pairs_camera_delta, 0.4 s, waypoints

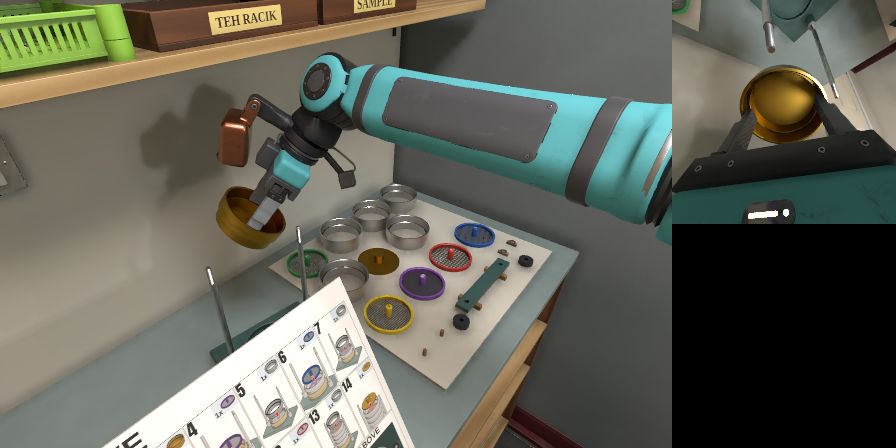R -128 -21 615, -59 70 41, 9 56 -83, 82. Base. Camera 1407, -3 -83 -56

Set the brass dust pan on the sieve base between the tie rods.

position x=-9 y=+104 z=+31 rotation rx=+0.4 ry=+16.7 rz=-12.0 grip=+10 | base forward=+0 left=+0 turn_left=+0.0
